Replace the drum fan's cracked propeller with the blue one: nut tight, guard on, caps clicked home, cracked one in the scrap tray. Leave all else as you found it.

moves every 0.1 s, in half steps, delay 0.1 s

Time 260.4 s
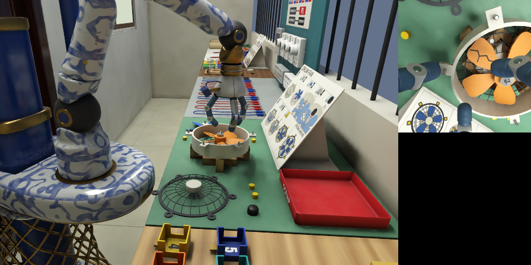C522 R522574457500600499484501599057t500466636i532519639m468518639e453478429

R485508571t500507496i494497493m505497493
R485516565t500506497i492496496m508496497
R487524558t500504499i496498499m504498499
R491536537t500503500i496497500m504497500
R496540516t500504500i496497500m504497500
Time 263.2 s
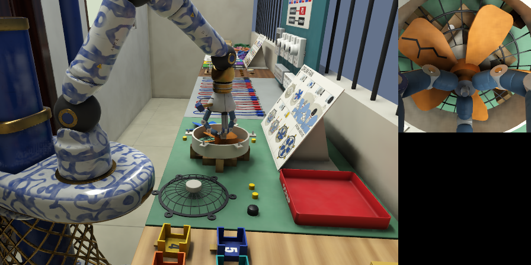C522 R519590473500600500484500599018t500483633i515509633m485508633e463483433

Rt500505496i493495494m507496494
Ri493496496
Rm506497496
hold
Rt500504498m506497497
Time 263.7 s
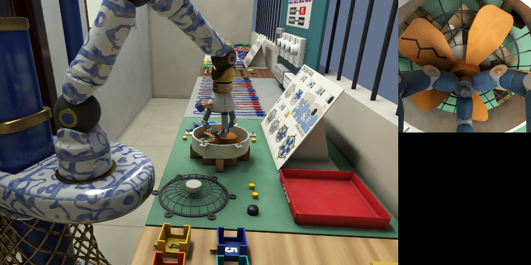C522 R519591473500600500484500599017t500484632i514508632m486508631e464483433

hold
R500496500
R500490500
R500484500
R500480500
R500474500
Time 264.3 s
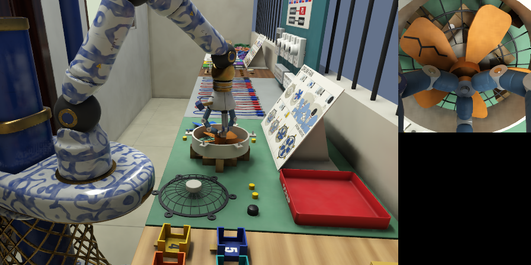C522 R519588473500600500484500599017t500484632i514508632m486508632e462482433

R501468501
R503460506
R507456516
R518464541
R529480567
